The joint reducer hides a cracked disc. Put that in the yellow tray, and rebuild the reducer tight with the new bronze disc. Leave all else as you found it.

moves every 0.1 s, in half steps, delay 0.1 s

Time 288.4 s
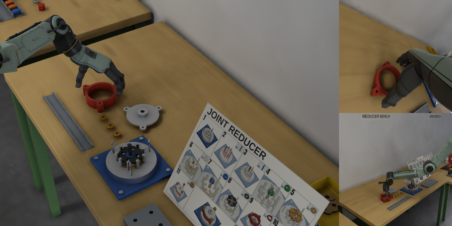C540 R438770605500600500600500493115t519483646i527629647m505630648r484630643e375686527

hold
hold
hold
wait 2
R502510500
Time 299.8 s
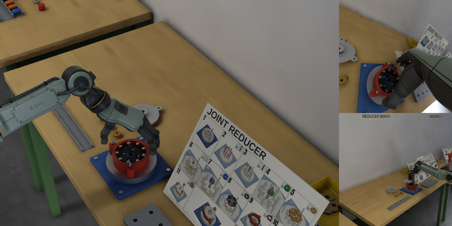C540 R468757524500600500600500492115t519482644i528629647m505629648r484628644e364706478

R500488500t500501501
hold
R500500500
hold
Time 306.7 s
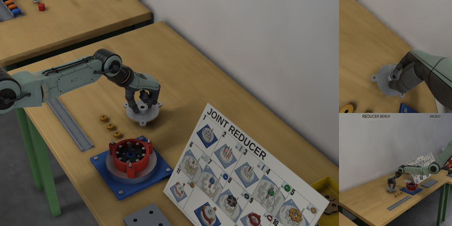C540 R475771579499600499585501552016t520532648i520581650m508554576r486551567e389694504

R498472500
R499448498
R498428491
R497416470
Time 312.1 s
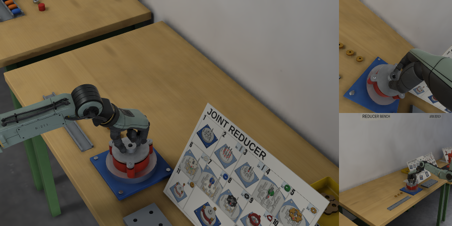C540 R468761523500600500585500553017t519532649i520581650m508554575r486552567e364706475

R500500500500498500500
R500502500500494500500
R500504500
hold
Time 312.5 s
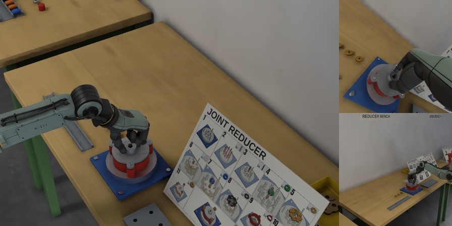C540 R468761523500600500585500553017t519532649i520581650m508554575r486552567e364706475

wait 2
R500500500t501510498i502490498
Rt500499500i500499500
Ri500501500
hold
Rt500500499i500501500
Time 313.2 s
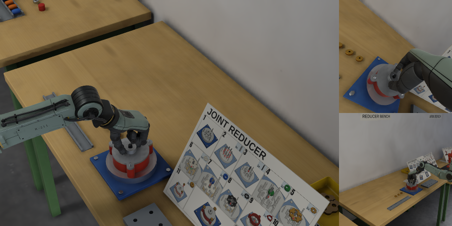C540 R468762523500600500585500553020t519530649i520582650m508554575r486552567e364706475

Rt500499500
Rt500495500i500505500m500500501r500500501
Rt500494500i499507500m500499506r500498505
Rt500496500i499507500m500499507r500499506
Rt500499500m500500507r500499506
Rm500500507r500499506
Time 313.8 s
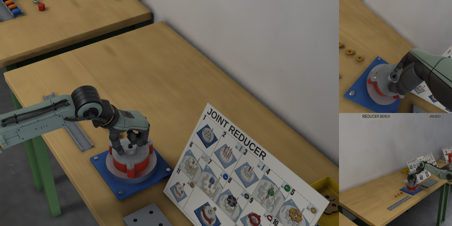C540 R468762523500600500585500553028t519524648i519589650m508553581r486551571e364706475

Rm500499506r500498505
Rm500499504r500498504
hold
Ri500499499m500500501
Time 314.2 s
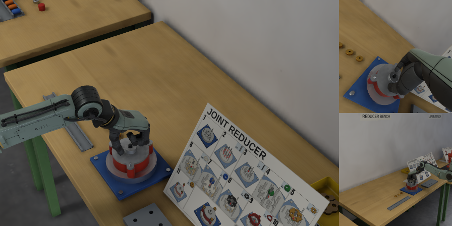C540 R468762523500600500585500553028t519524649i519591650m508552588r486548579e364706475

R500494500r500500501
R500482500i500498500
R498468501t500503500i500498501
R496456507t500504500i500497501
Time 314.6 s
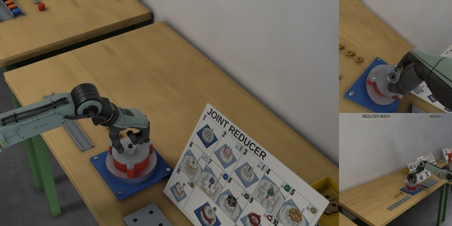C540 R468759523500600500585500553027t519524649i519589650m508552589r486548580e364706475

R490462522i500495500
R481480545t500503500
R468492572t501509498i502490498m500500498r500501497
R456498596t500501500i500498500m500500501r500501500
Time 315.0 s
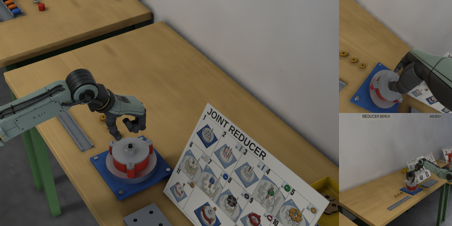C540 R466753529500600500585500553021t519528649i520585650m508552589r486548580e364706475

R448500611t500497501i500501501r500500501
R445500616
R444504618i500501500
R445514616
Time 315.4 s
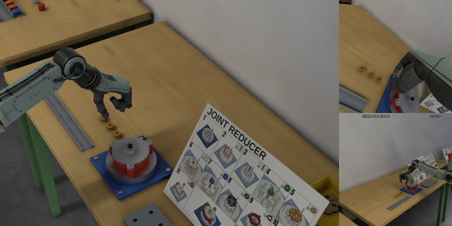C540 R453753555500600499585500553021t520528649i520584650m508552590r486548580e364706480

R452528602
R465550576
R478566548
R488574524502500500500
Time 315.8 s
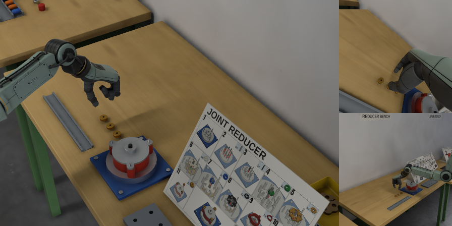C540 R444761576500600499585501553021t520528649i520584650m508552590r486548580e366705489

R496564509
R498544501
R500524498
hold
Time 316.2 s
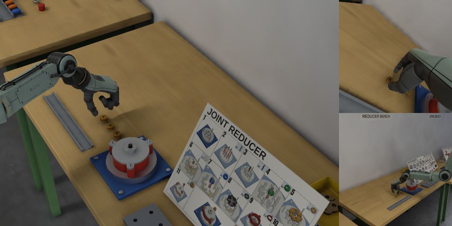C540 R442773578500600499585501553021t520528649i520584650m508552590r486548580e367704491

hold
R500500498
hold
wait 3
R500506498
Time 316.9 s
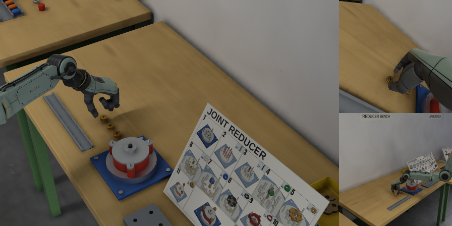C540 R442774578500600500585500553021t520528649i520584650m508552590r486548580e367704491

R499514498
R499522498
R500524498
R500520500
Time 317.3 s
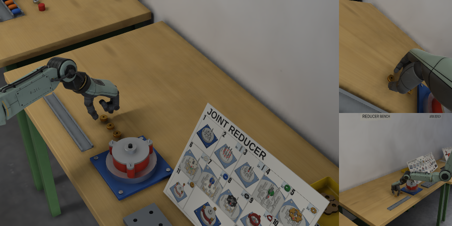C540 R442776578500600500585500553021t520528649i520584650m508552590r486548580e367704491

R500516500
R500510500
hold
hold
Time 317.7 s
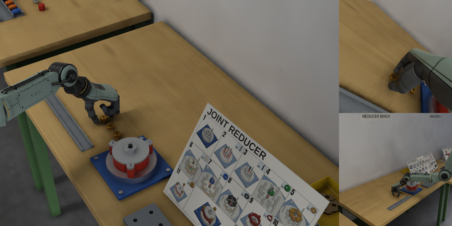C540 R442780578500600500585500553021t520528649i520584650m508552590r486548580e368704492

Rt500503500i500499500
Rt500507500i500495500
Rt500510499i501492500
Rt500506499i501489500
Rt500504500i501495500
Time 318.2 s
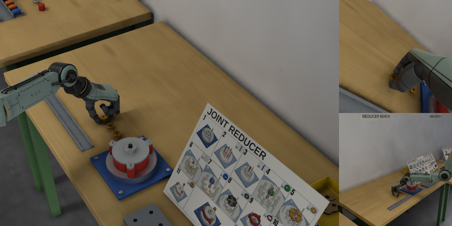C540 R442780578500600500585500553012t520534649i520580650m508552590r486548580e368704492

Rt500500499i500498499
Rt501506498i501494498m500500498r500500498
Rt501511497i501490497m500499496r500500496
Rt501512497i502488497
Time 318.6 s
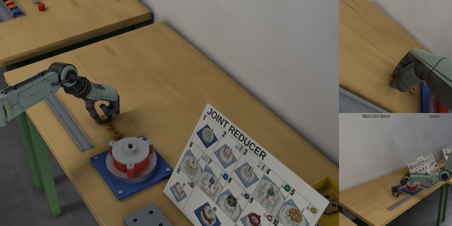C540 R442780578500600500585500553009t520536648i521576650m508552590r486548579e368704492

Rm500500496r500500496
Rm500500496r500500497
Rm500500496r500500497
Rm500500496r500501497
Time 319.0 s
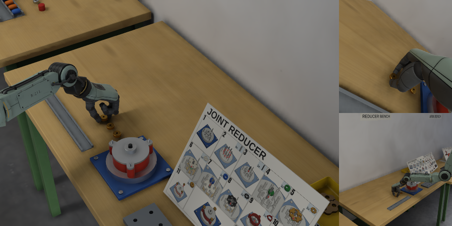C540 R442780578500600500585500553007t520537648i521576650m508552584r486549574e368704492

R500500500
R500496500m500500496r500501497
R500490500
R500484500m500501497r500501497
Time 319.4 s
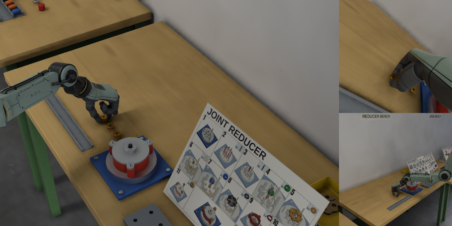C540 R442780578500600500585500553007t520537648i521575650m509552580r486550571e368704491

R500482500
R500488500
Rm500501499r500501499
hold
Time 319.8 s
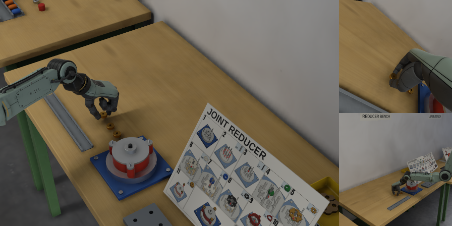C540 R442777578500600500585500553008t520537648i521575650m509553577r486551568e367704491

hold
R500488500
R500476500
R500456498
R501438494
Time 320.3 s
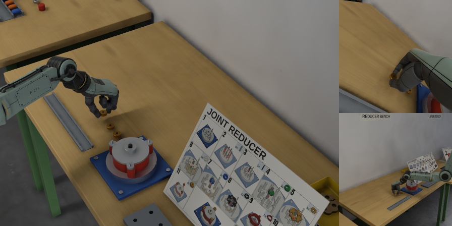C540 R442774578500600500585500553008t520537648i521575650m509554576r486551567e367704491

R507424479
R516420461
R526434436
R532456413
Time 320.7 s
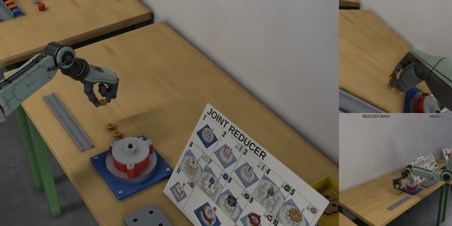C540 R444759573500600500585500553008t520537648i521575650m509554576r486551567e366705487

R540478395
R545494385
R543500383
R543500383
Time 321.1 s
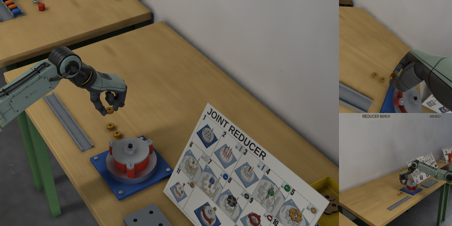C540 R452752551500600500585500553008t520537648i521575650m509554576r486551567e362706478

R543500383
R545500385
R540500395
R535502410
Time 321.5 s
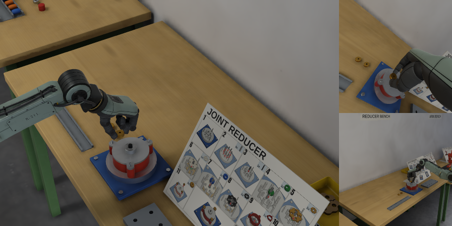C540 R462752525500600500585500553008t520537648i521575650m509554576r486551567e360707474

R527504431
R518506451
R509514473
R502518490
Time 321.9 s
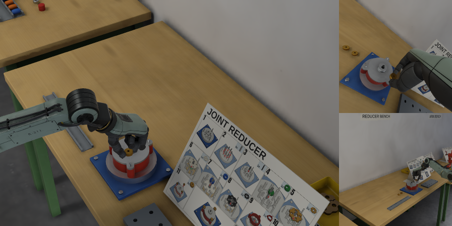C540 R468753509500600500585500553008t520537648i521575650m509554576r486551567e362707472

R500512498
hold
hold
hold
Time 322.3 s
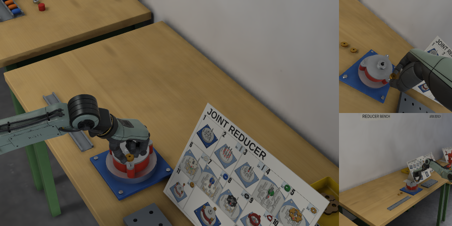C540 R469756507500600500585500553008t520537648i521575650m509554576r486551567e361707472

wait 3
R500504500
R500510500
R500512500
R502512500
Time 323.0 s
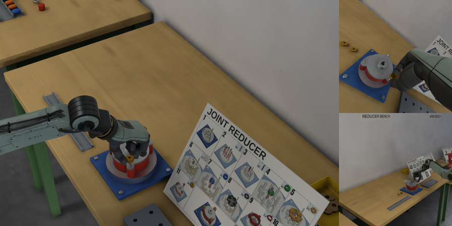C540 R469757507500600499585501553008t520537648i521575650m509554576r486551567e361707472

R502510500
R500508500
R498508500
R498508500
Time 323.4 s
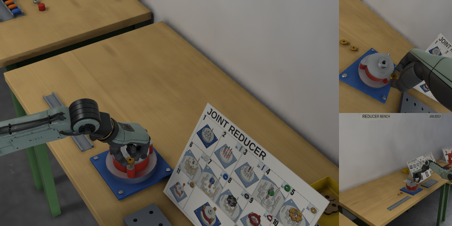C540 R469760507500600499585501553008t520537648i521575650m509554576r486551567e361707472

R500506500
hold
R500502500
R500500500
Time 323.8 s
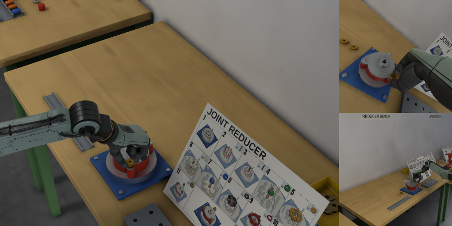C540 R469761507500600499585500553008t520537648i521575650m509554576r486551567e361707472

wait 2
Rt501506499i501494499
Rt500501500i500500501
Rt500499500i500501500
hold
Rt500499500i500501499
hold
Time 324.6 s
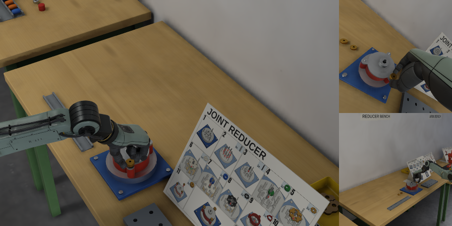C540 R469761507500600499585500553011t520535648i521577650m509554576r486551567e361707472

Rt500496500i499504500
hold
Rm500499503r500499503
Rm500499507r500498507
Rm500500507r500497508
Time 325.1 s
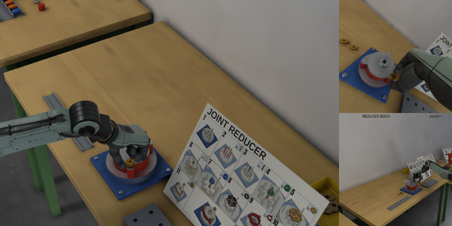C540 R469761507500600499585500553017t520532648i520581650m509553577r486551568e361707472

Rt500499500m499501506r500498508
Rm499501504
Rr500500503
Rm500500503
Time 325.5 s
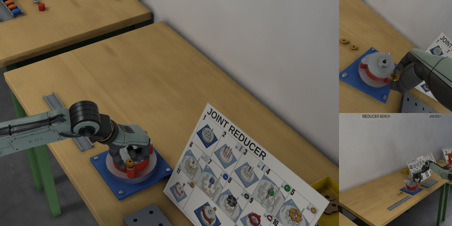C540 R469761507500600499585500553017t519531648i520581650m508553585r486548578e361707472

R500492500t500497500i499503499r500500501
R500482500m500500502
R499470504i499502500m500500502
R495460511
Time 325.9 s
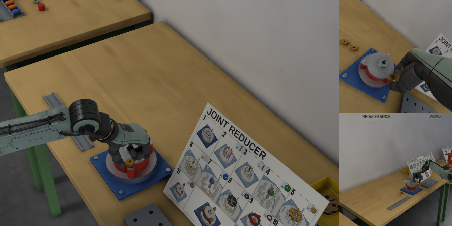C540 R469759507500600500585500553021t519529648i520583649m508553588r486548579e361707472

R490466531m500499501
R482484557
R474496582
R465500607
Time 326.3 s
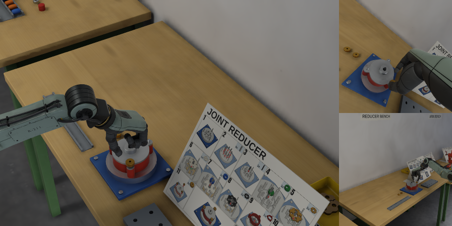C540 R466752514500600499585500552021t519528648i520585650m508552589r486548579e361707473

R460500622
R459500626
R459504624
R460512622
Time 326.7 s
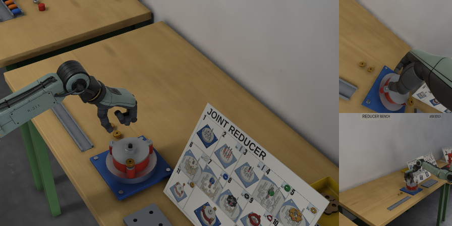C540 R458753540500600499585501552021t519528648i520584650m508552589r486548579e362707477

R464530606
R474550582
R483566553
R491574527
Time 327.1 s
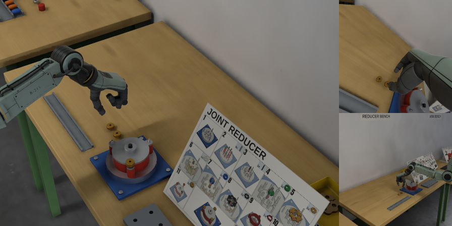C540 R450759564500600499585501552021t519528648i520584650m508552589r486548579e366705484

R495564511
R498544501
R500526498
hold
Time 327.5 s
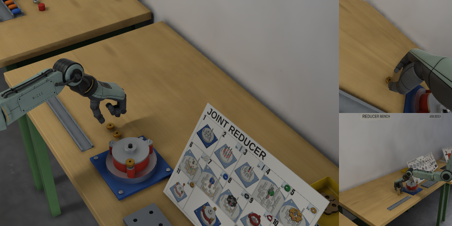C540 R449772568500600499585501553021t519528648i520584650m508552589r486548579e367705487

hold
hold
R500500498
hold
hold
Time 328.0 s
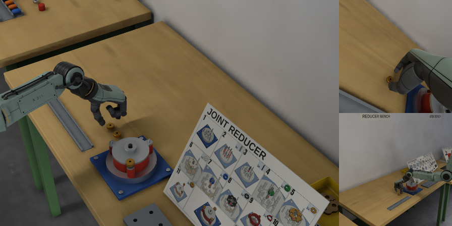C540 R449774568500600500585500553021t519528648i520584650m508552589r486548579e367705486

hold
R499506498
R499514496
R499520496
R500524498
R500522500
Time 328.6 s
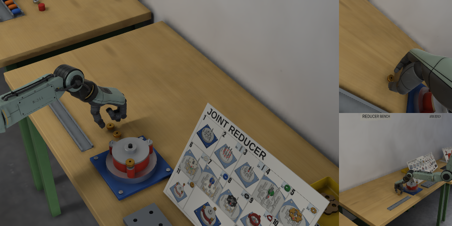C540 R449776567500600500585500553021t519528648i520584650m508552589r486548579e367705486

R500516500
R500508500
hold
R500500500
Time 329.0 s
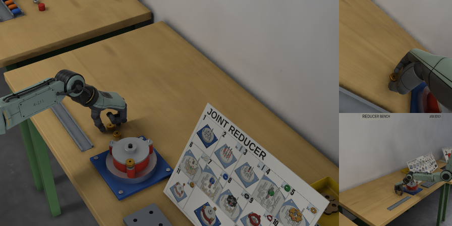C540 R449780567500600499585501553021t519528648i520584650m508552589r486548579e367705487

Rt500501500i500498500
Rt500504500i501495500
Rt500508500i501491500
Rt500510500i501489500
Rt500510500i500495500
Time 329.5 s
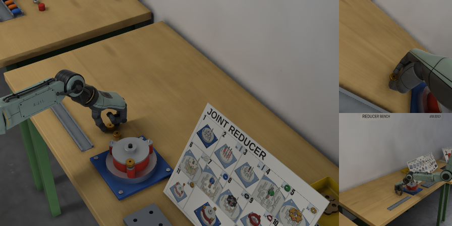C540 R449780567500600500585500553012t519534648i521578650m508552589r486548579e367705487

Rt500498500
Rt501502499i501494498m500500499r500500499
Rt501507498i502489497m500500496r500500497
Rt501512496i502487496r500500496
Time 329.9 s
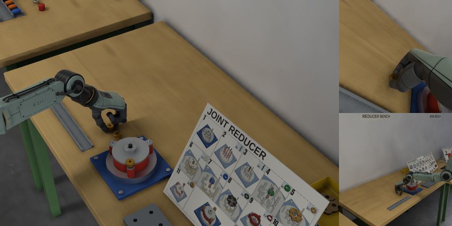C540 R449780567500600500585500553010t519535649i521575650m508552589r486548579e367705487

Ri502489497m500500496r500500496
Rt501513497i502488497m500500496r500500497
Rt501512497m500500496r500500497
Rm500500496r500501497
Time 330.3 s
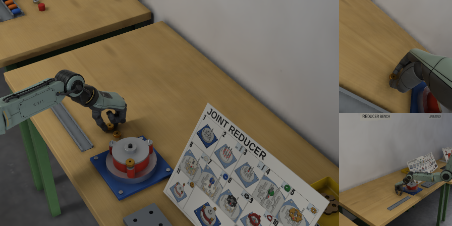C540 R449780567500600500585500553008t520536648i521574650m508553584r486548574e367705487

Rm500500496r500501497
R500496500m500500496r500501497
R500490500
R500484500m500501497r500501498
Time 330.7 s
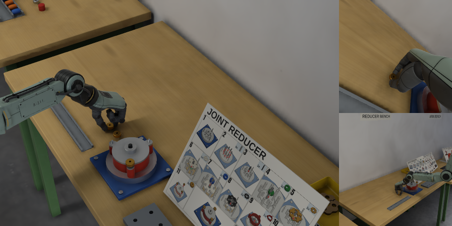C540 R449780567500600500585500553008t520536648i522574650m508553578r486549570e367705487

R500482500
R500488500r500501498
hold
hold
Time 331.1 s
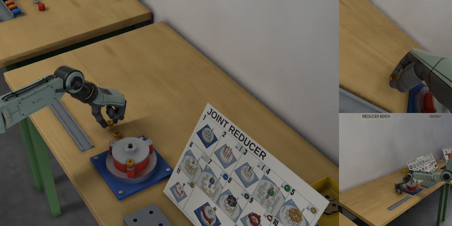C540 R449777567500600500585500553009t520536648i522574650m508554576r486551568e367705486

R500490500
R500476500
R500454498
R505436495
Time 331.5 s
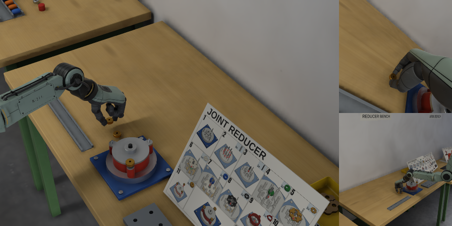C540 R449773567500600500585500553009t520536648i522574650m508554576r486551567e367705486

R516422483
R530420468
R550436448
R569456430
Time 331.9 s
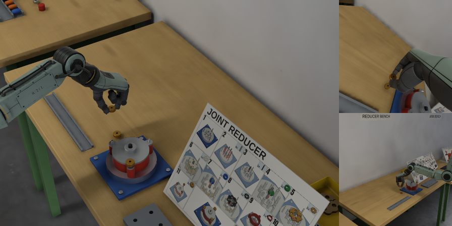C540 R454757562500600500585500553009t520536648i522574650m508554576r486551567e366705484

R580478417
R584494411
R578500416
R568500426
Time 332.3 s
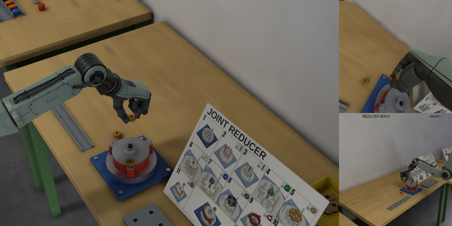C540 R471753543499600500585501553009t520536648i522574650m508554576r486551567e372704482

R551502443
R537506460
R522512479
R508516492
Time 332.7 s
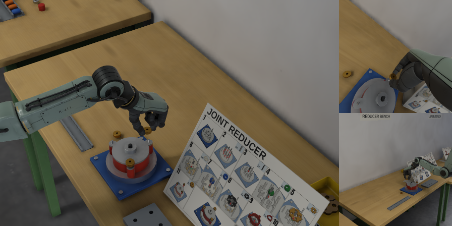C540 R481753533499600500585501553009t520536648i522574650m508554576r486551567e379703481

R500512498
hold
hold
R500498500
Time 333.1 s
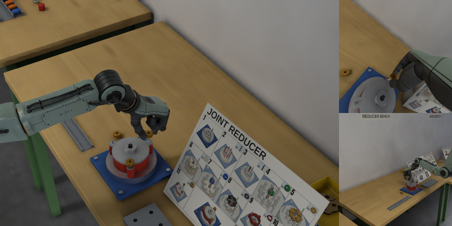C540 R482756531500600499585501553009t520536648i522574650m508554576r486551567e379703481

hold
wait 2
R500506500
R500510500
R501512502t502512497r500501500
